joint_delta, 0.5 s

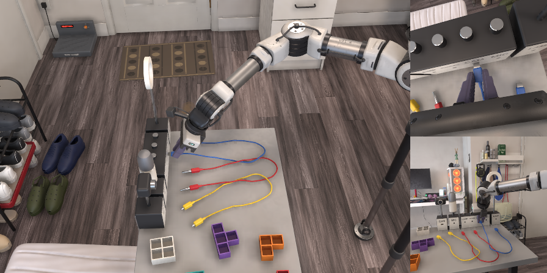R joints 24 90 -100 81 -112 60 -126, 914 191 851, 49 11 -87, 21 -98 0, 16. Torso joints 631. Camera 615 1029 1823, 16 -68 -72, -98 -20 -4

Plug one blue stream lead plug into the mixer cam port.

R483495501464509494479485
